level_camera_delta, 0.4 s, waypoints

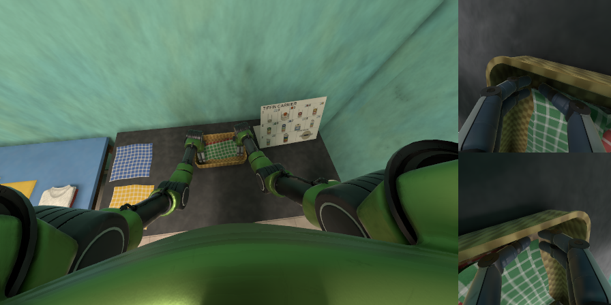R 70 935 445, 1 91 -42, 2 -42 -91, 11, tips 0 -15 145, 12 14 146, -12 13 146. L -175 935 401, 8 91 -41, -17 42 89, 12, tips 0 15 145, 12 -14 147, -12 -14 147. Base. Camera 962, 0 90 43, 100 0 0

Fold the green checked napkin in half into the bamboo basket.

R501501489500500500504t500497502i500500500m500500500 L500502499500500500503t500503501i500499499m500500500 B500500500
